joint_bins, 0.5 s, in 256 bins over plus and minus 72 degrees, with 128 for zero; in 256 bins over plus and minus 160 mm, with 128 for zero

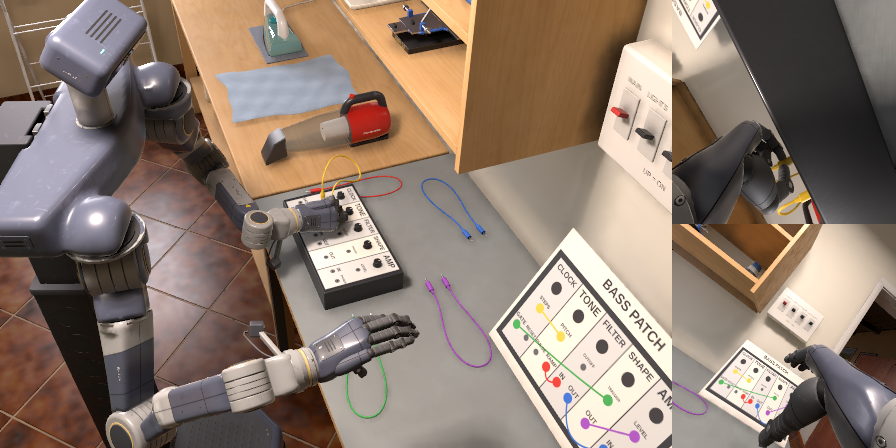R joints 76 32 -45 109 80 -58 -37, 520 -298 1132, 67 32 -67, 61 28 74, 96, tips 15 -12 123, 21 106 124, 4 106 125, -13 107 122, -28 104 102. L joints 79 33 -132 110 -53 -93 14, 417 283 932, 25 93 -28, -97 26 0, 0, tips 17 -36 106, 19 -56 108, 6 -45 62, -11 -43 56, -22 -42 51. Torso joints 627. Base. Camera 489 -1014 2053, -4 74 -67, 100 2 -3

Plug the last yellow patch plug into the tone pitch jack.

128 128 128 128 128 128 128 255 128 128 128 128 128 128 128 128 128 128 128 128 128 128 128 129 129 124 125 127 128 133 0 128 128 128 128 128 128 128 128 128 128 128 128 128 128 128 128 128 128 128
